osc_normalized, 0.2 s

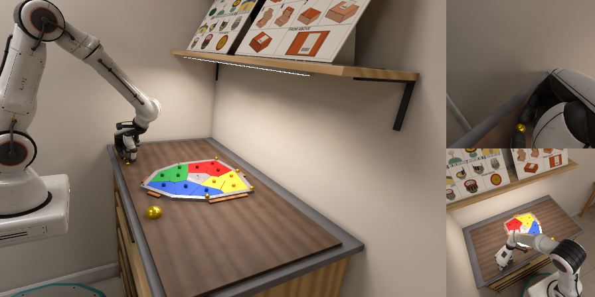R 403 251 10, -1 4 -100, -37 93 4, 5, tips 25 46 155, 25 83 157, 8 62 105, -14 57 94, -30 55 84. Base. Camera 254 -886 482, 46 83 -33, 89 -45 9

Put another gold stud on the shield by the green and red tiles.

[0.000, 0.000, 0.000, 0.000, 0.000, 0.000, 1.00, 0.000, 0.019, 0.003, 0.006, -0.015, 0.002, 0.000, 0.000, 0.000, 0.000, 0.000, 0.000, 0.000, 0.000, 0.000, 0.000, 0.000, 0.000]
